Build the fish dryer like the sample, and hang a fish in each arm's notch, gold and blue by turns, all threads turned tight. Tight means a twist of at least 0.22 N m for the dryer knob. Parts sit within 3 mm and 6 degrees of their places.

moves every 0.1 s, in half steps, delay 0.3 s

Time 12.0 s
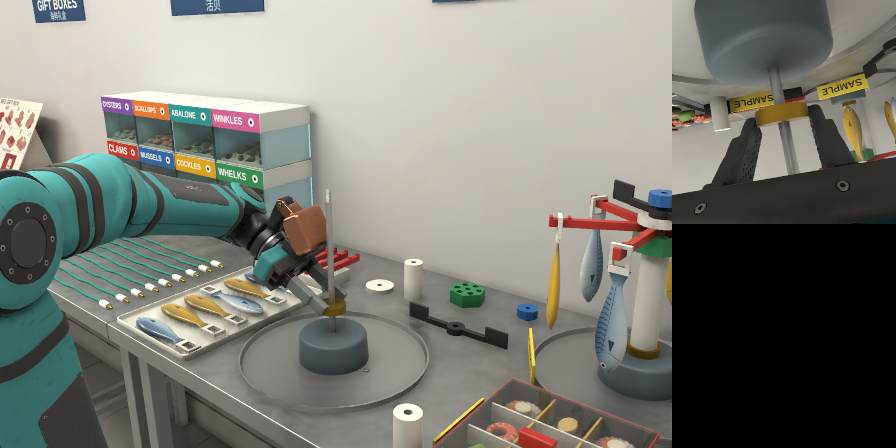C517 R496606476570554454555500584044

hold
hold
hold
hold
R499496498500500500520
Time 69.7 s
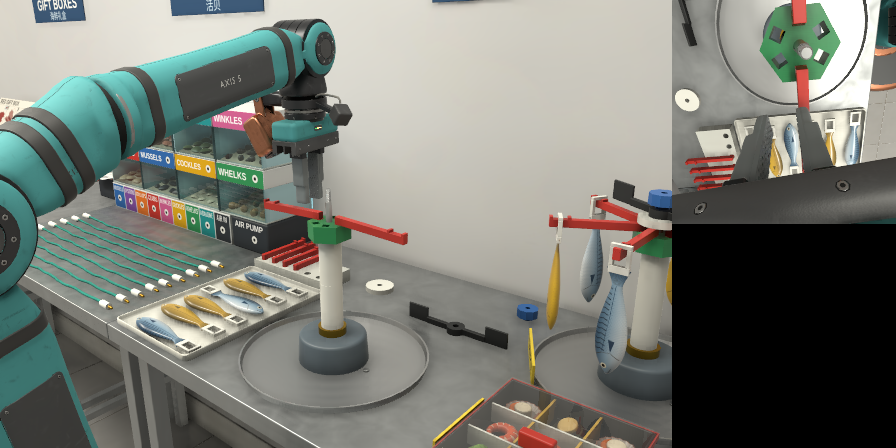C517 R487565494501600500446501416024

R474606659500406502500
R473612655500408502500
R473612653502408502500
R472614651502408502500
R474612649501410502500
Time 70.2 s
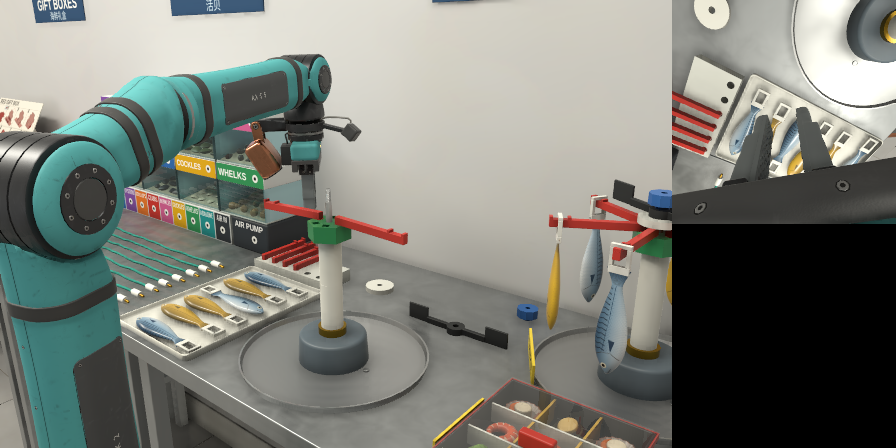C517 R485581526502600500504499400024

R475608636499418502500
R481598603499438502500
R487580563502460501500
R493550529
R497524508
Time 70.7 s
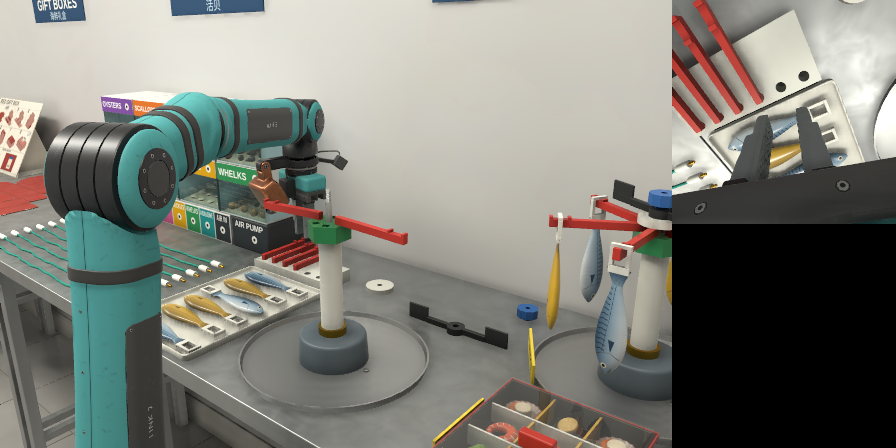C517 R480603556500600500561500421024

hold
R499500499500500500500
hold
hold
R500516497
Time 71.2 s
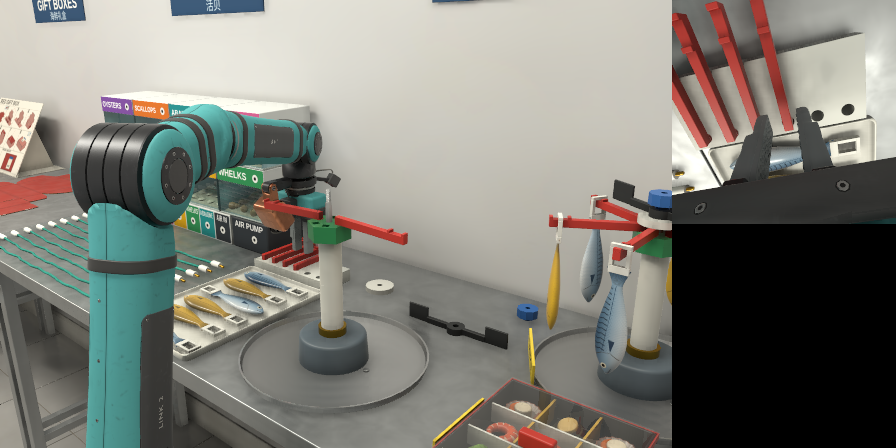C517 R478614564500600500574500432024

R500534497
R499548499
R499546499
R499532499
hold
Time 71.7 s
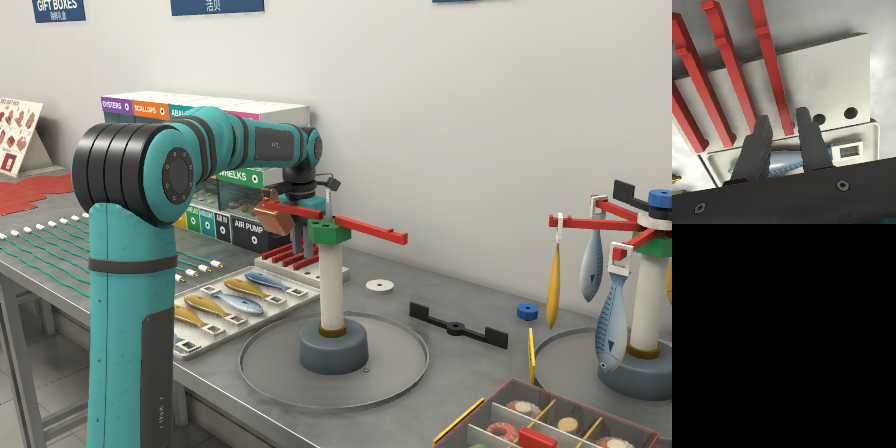C517 R479617564500600500574500432024

hold
R500500497500500500476
hold
hold
hold
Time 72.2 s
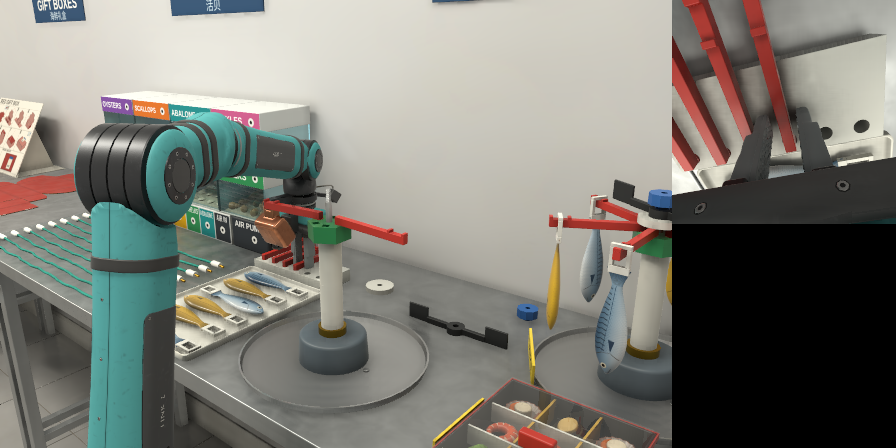C517 R478622564500600500574500432024

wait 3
R497474497
R497448497
R499408496
R500380492
R508364471500504500500
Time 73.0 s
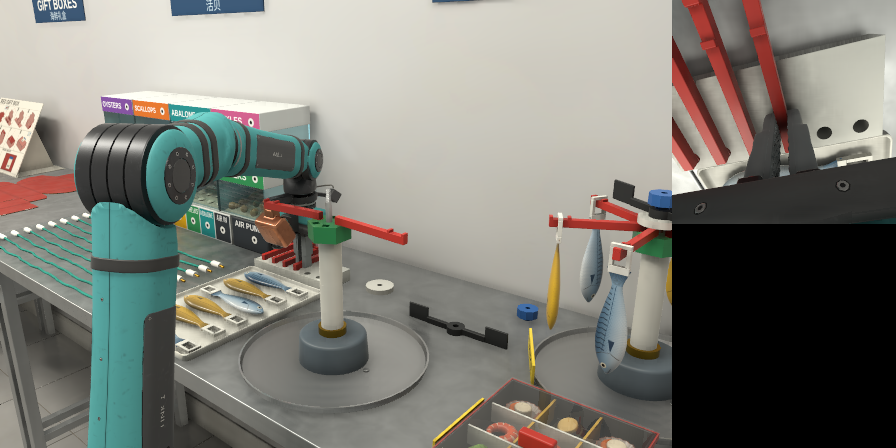C517 R479621564500600500574500432009

R517362444500510500500
R529376402500518500500
R539394369501524499500
R544408349501526499500
R547416339500528500500
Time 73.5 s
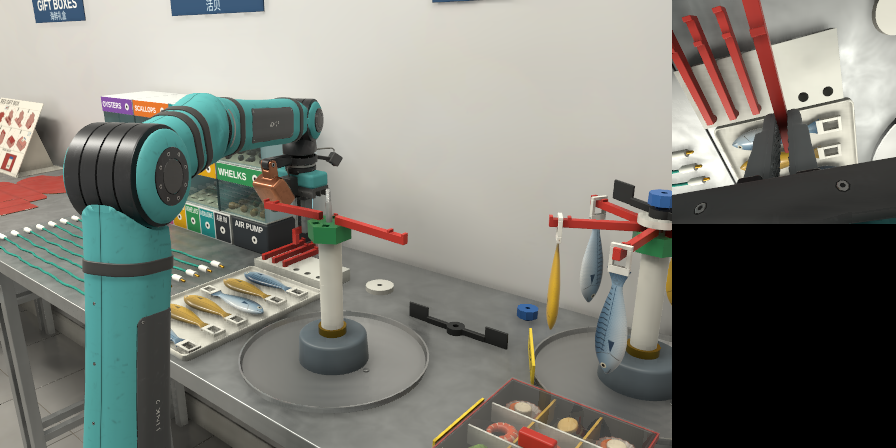C517 R480599560500600500572500430009

R550420336500528500500
R548422336500530500500
R549422334498530499500
R549420334498530499500
R550420335498530499500
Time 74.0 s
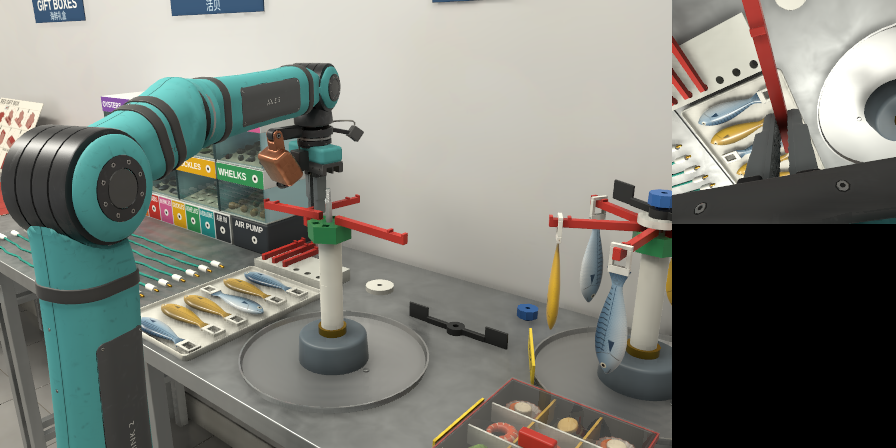C517 R489581531499600501558501419009

R551422335498530499500
R549424338498528499500
R545432349498526499500
R536462381498520499500
R524494417498516499500
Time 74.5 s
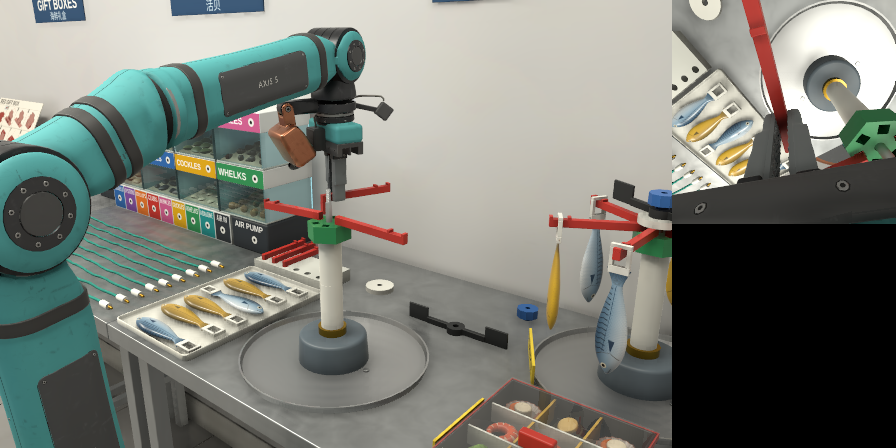C517 R499566500499600501541501409009

R514512454
hold
hold
R499500497
hold
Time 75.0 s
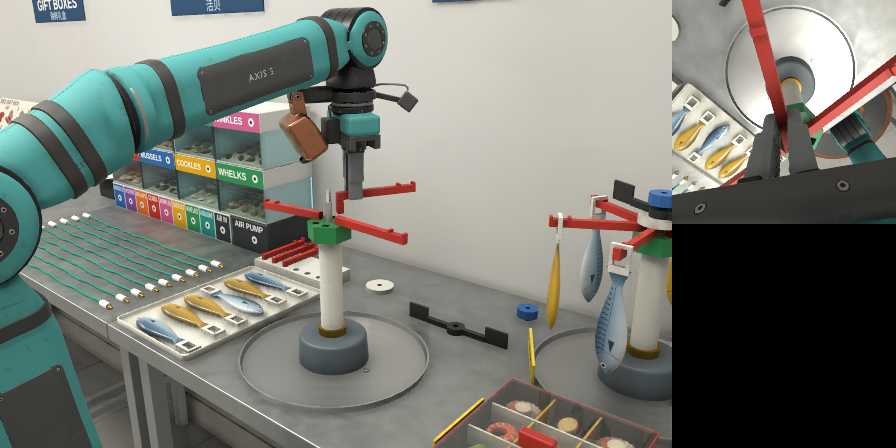C517 R505562481500600501530501405009

hold
R498500499
R498506499
R498510499
R498514499
R499514497503502499500
R499514497
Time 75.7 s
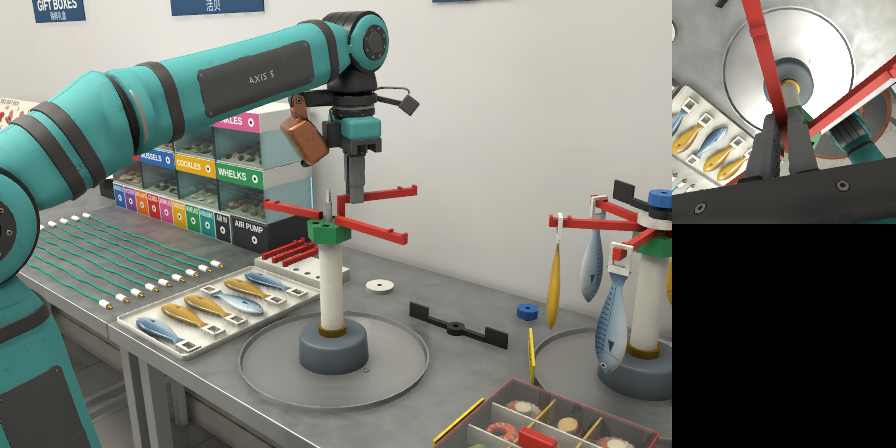C517 R505563480500600500530500404009

R499516497
R496516499500500500500
R498514499
R498514499
R498514499
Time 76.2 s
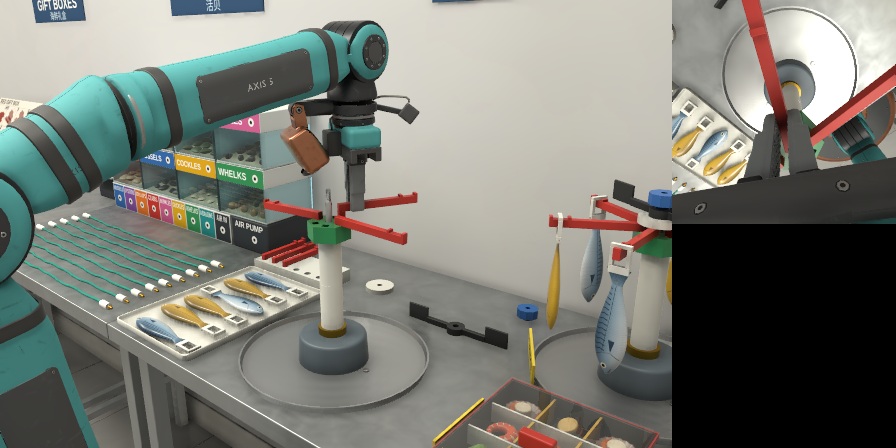C517 R505566480500600501529501404009

R499512498
hold
hold
hold
hold
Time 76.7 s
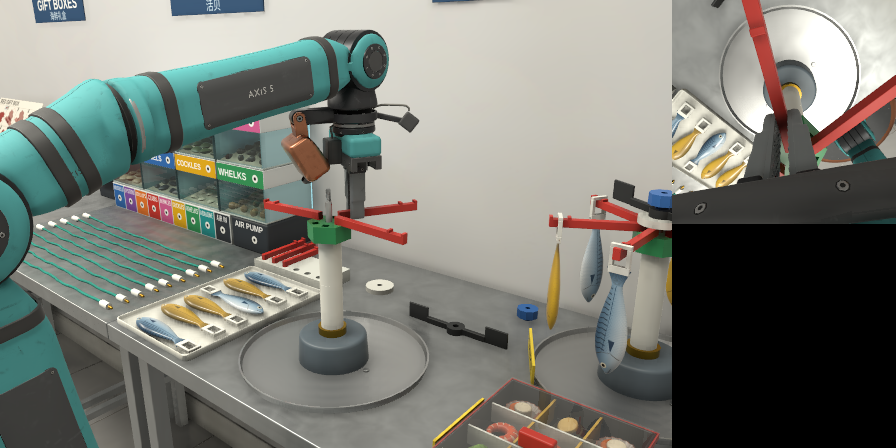C517 R505569480500600501529501404009

R498498499500500500515
hold
hold
hold
R495490503500498500500
R492470514500496500500
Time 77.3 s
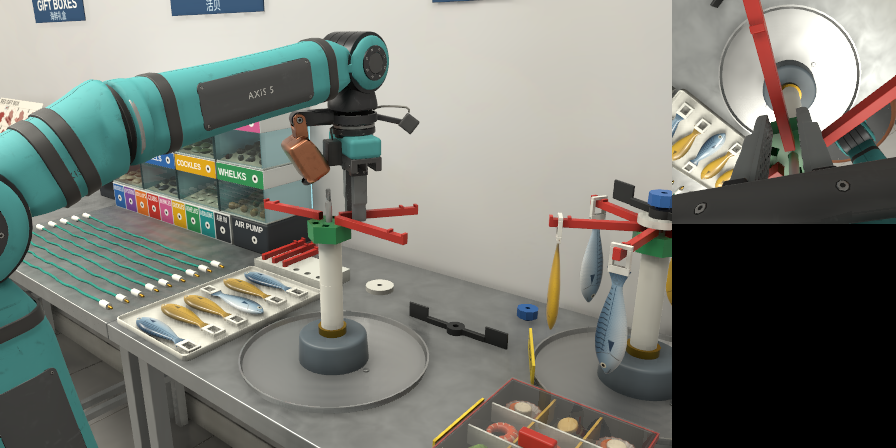C517 R505569480500600501529501404024

R484464539500490500500
R469486580500482500500
R455520618500474500500
R445554644500472500500
R441570655500472500500
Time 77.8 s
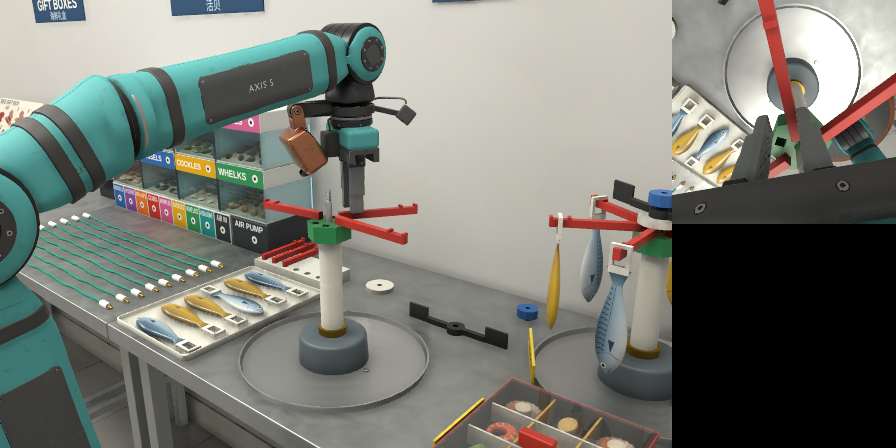C517 R503565485500600501533501406024

R439580659500472500500
R439584659500474500500
R439586658502474501500
R439586659502474501500
R440586658502474501500
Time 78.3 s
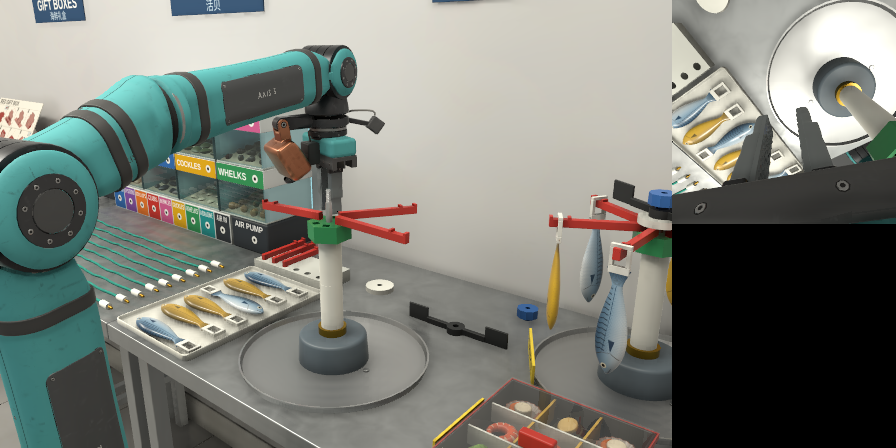C517 R494576511500600500548500412024

R440586657502476501500
R441586657502476501500
R441586654502476501500
R442586649502476501500
R449584631502478501500
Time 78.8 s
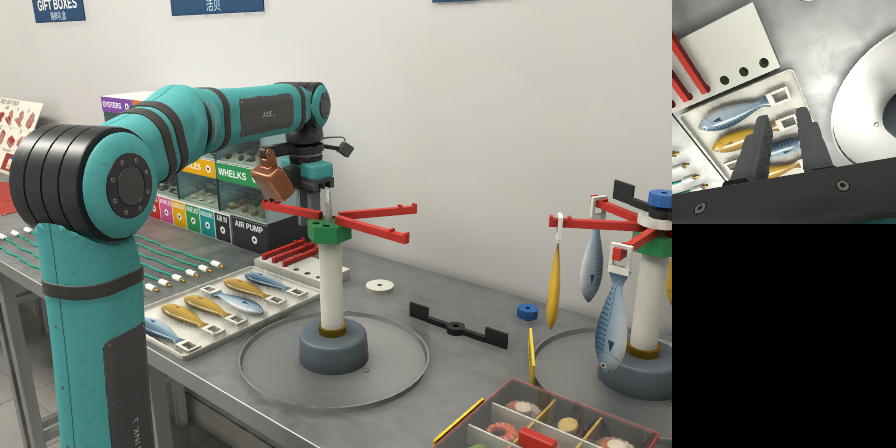C517 R483593542500600500562499422024

R462578596
R477564557503490500500
R491540525
hold
R499506501500500500500
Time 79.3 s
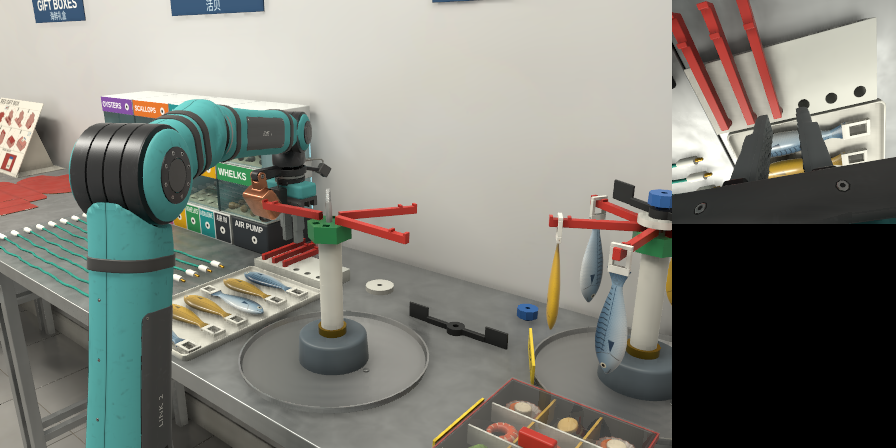C517 R473610568500600499573500431024

hold
hold
hold
hold
hold
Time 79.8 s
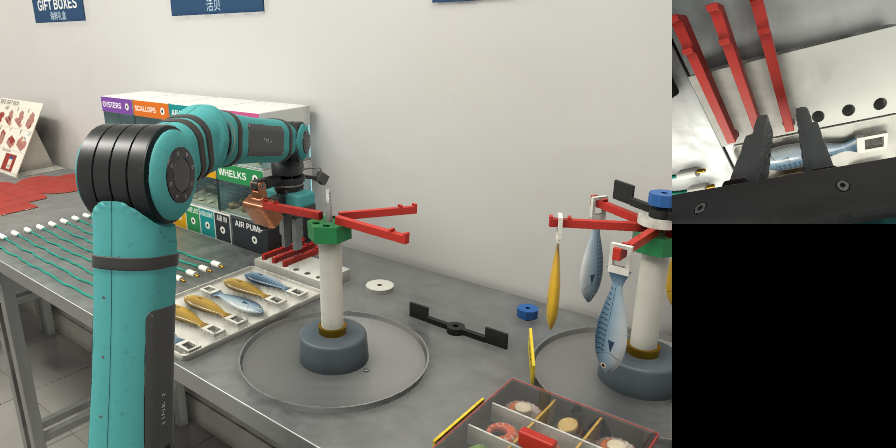C517 R472614570500600500573500432024

R499496496
hold
hold
R499514496
R499534496
R499546496
R499546499
R499532499
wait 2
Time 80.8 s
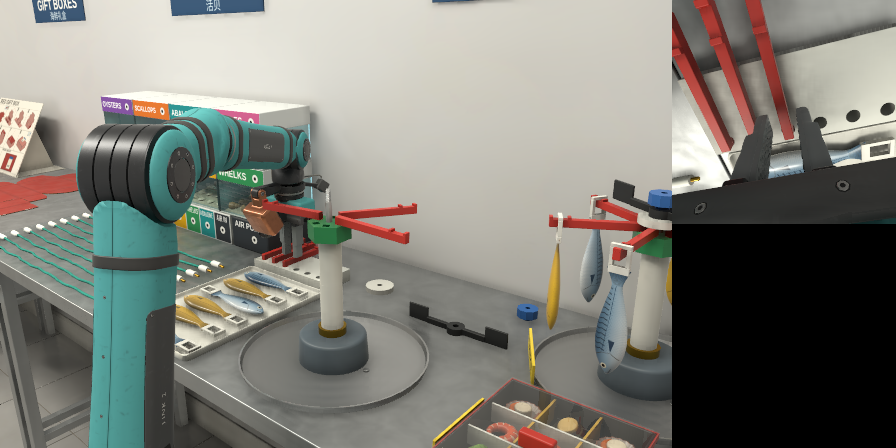C517 R472619570500600500573500432024

R500498497500500500476
hold
hold
hold
hold
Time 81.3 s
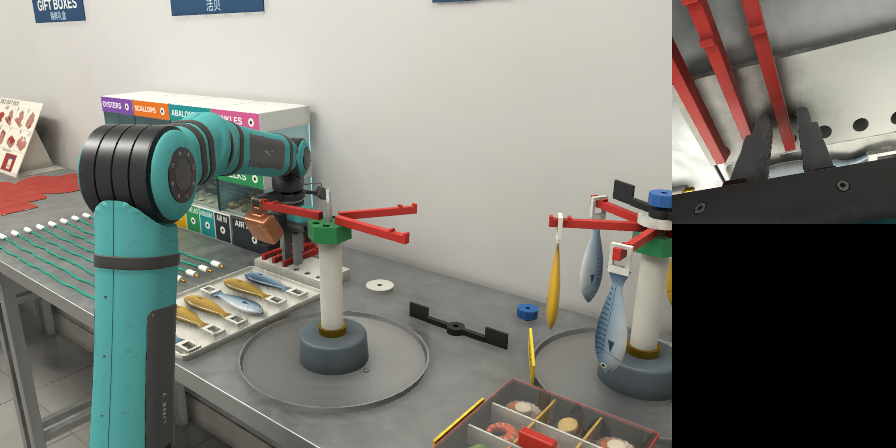C517 R472622570500600500573500432014

hold
R497474497
R497448497
R497408497
R499380493501502499500
R502360476501512499500
R506354451503526497500
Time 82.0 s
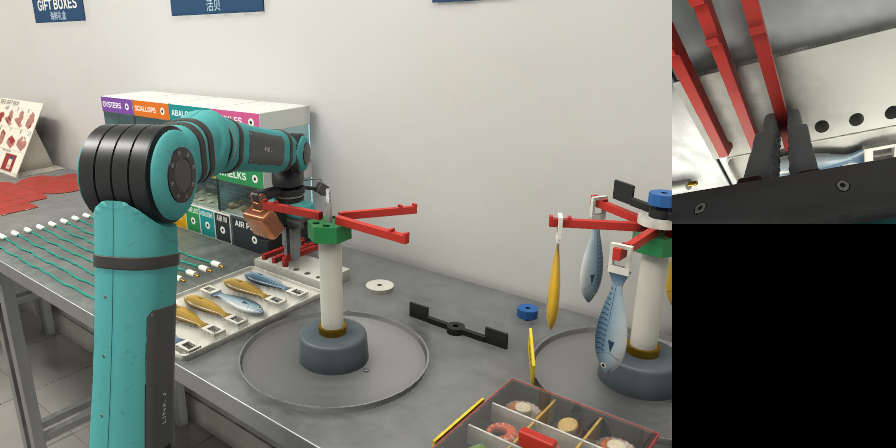C517 R472618570500600500573500432009

R509362414503548497500
R512374383504566496500
R516382360504578495500
R517388350503584495500
R517390347501586494500
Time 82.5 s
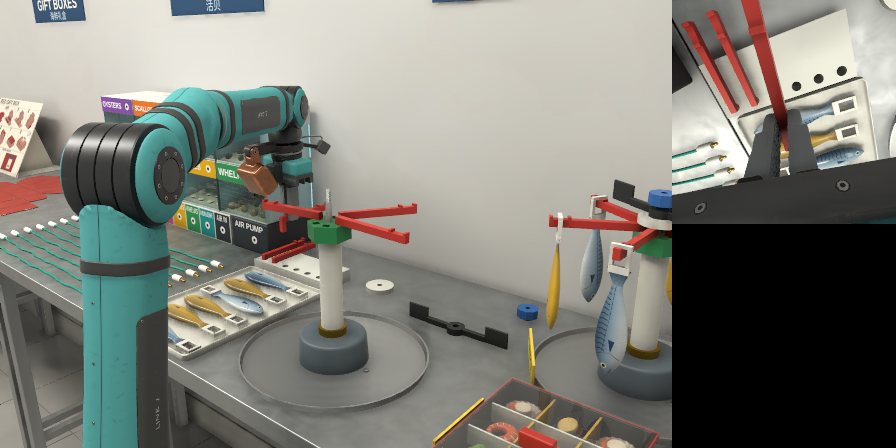C517 R473593562501600501562500422009

R516392348500586494500
R516396346500588494500
R512400344499590494500
R510410340498594494500
R504420339498596494500
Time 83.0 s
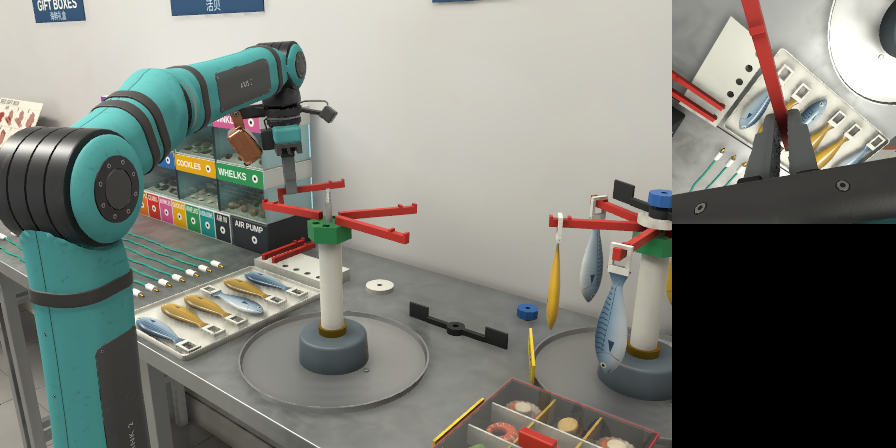C517 R476571534505600501511501401009

R500434337497600495500
R497446336499602496500
R503462340499608498500
R511474347500614500500
R527492361503620503500
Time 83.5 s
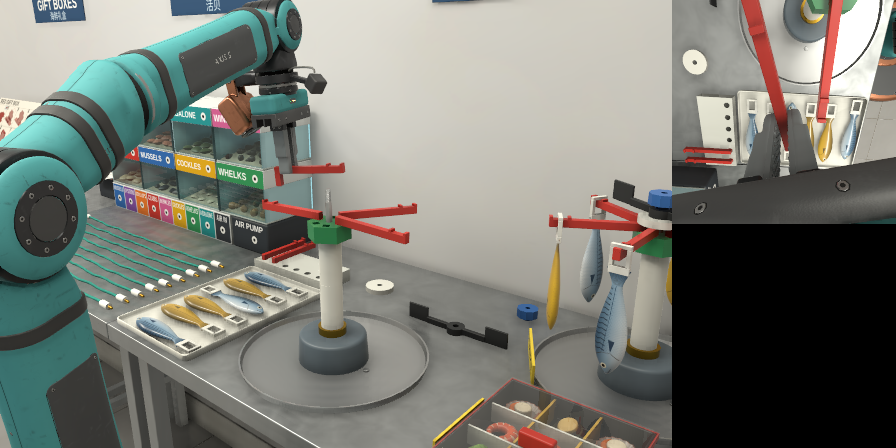C517 R478555503508600496449501414009

R543506378508622503500
R561524399512622502500
R571534419515614501500
R561548444512588500500
R543554467508556498500
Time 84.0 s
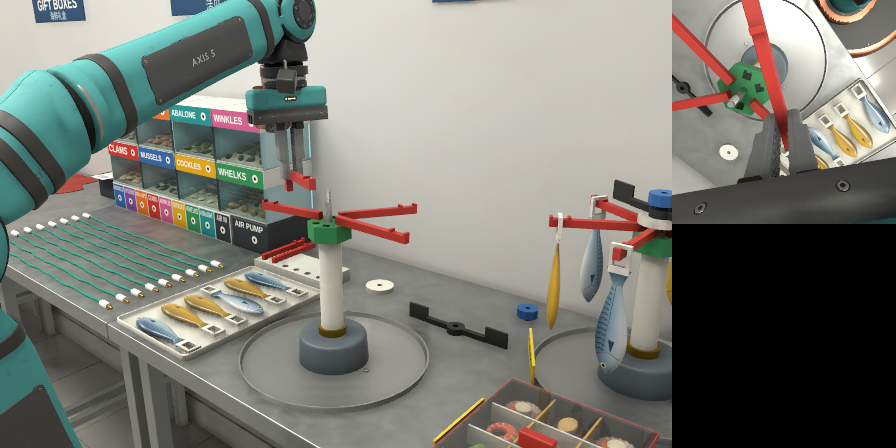C517 R482552476502600494403500474009

R520544484504528498500
hold
hold
R500502500
hold
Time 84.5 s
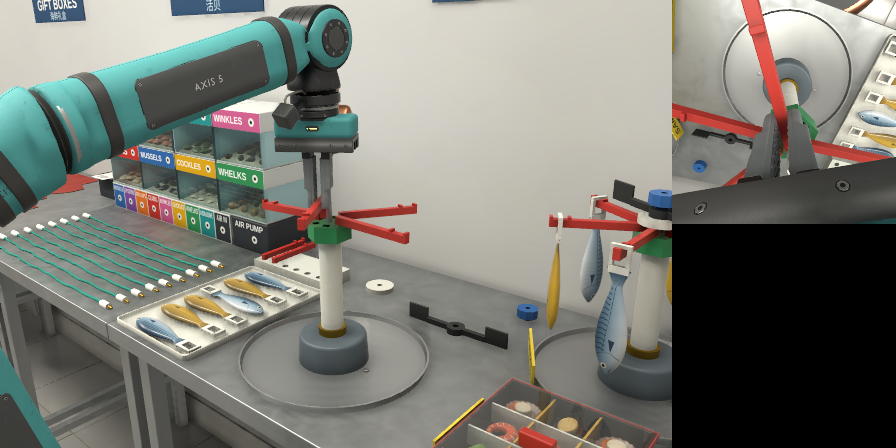C517 R492561467500600500403500522009

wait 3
R498498500
hold
hold
R498502499
R498506499500498500500
R500510498500494500500
R500512498
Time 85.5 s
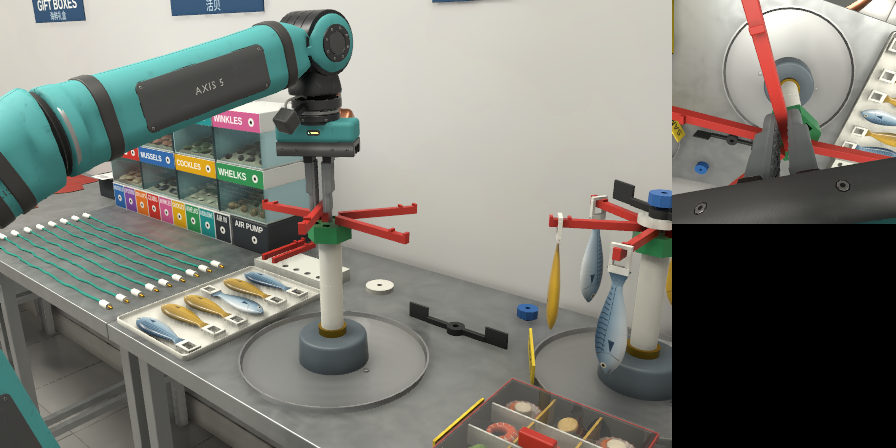C517 R492562467501600500403501523009

R500512498
R498514498
R498514498
R498514498
R498514498
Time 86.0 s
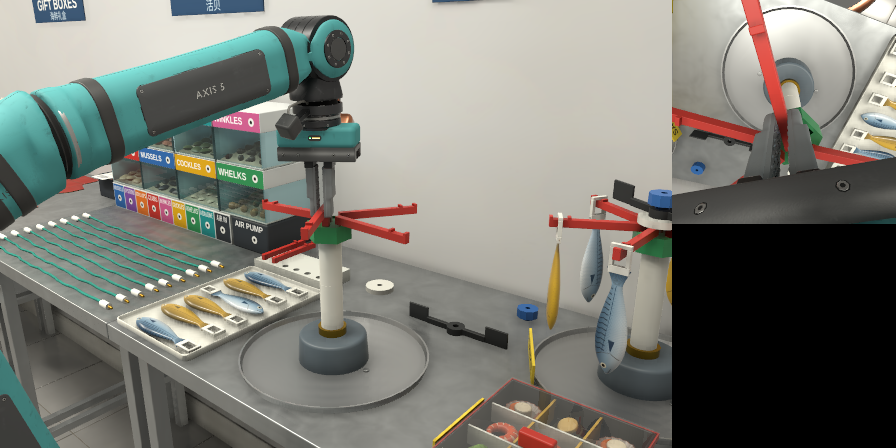C517 R492564467501600500402500521009

R498514498
R498514498
R498512498
R498508498
hold
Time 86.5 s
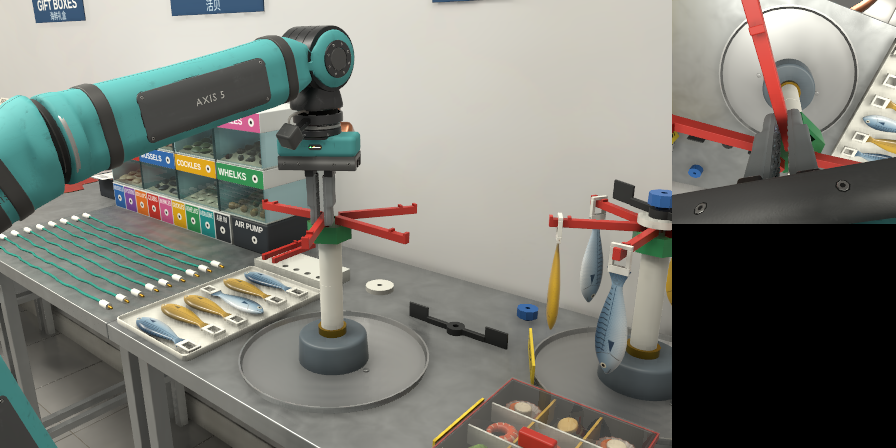C517 R492567467501600500402500520009

hold
hold
R498500500500500500515
hold
hold
